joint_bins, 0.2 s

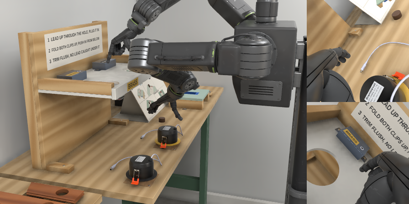R joints 136 14 -125 101 94 -51 74, 535 3 358, 0 0 -100, 99 17 0, 60, tips 13 -11 103, 13 88 104, 6 37 62, -9 34 56, -18 33 50. L joints 90 -1 -114 106 43 -68 99, 407 -135 114, 0 0 -100, -91 42 0, 81, tips 12 31 89, 18 -110 90, 3 -111 91, -11 -111 88, -26 -105 71. Torso joints 842. Base. Camera 1 1207 588, 31 -91 -28, -95 -32 -1

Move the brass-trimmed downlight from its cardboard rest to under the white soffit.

128 128 128 128 128 128 128 190 128 128 128 128 128 128 128 128 128 128 128 128 128 128 128 114 125 121 120 114 130 132 255 128 122 133 128 134 134 128 135 134 128 135 134 130 134 135 128 128 128 128
